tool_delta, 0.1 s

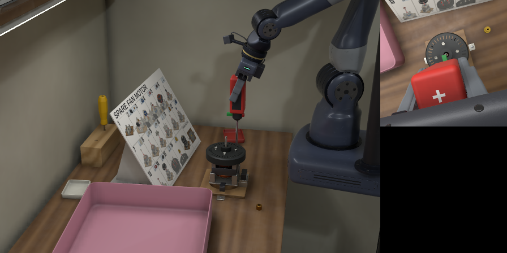R 129 613 1596, -35 93 7, 21 0 98, 42. Base. Camera 912, 0 41 91, 100 0 0

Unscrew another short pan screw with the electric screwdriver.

R510514501500500500490
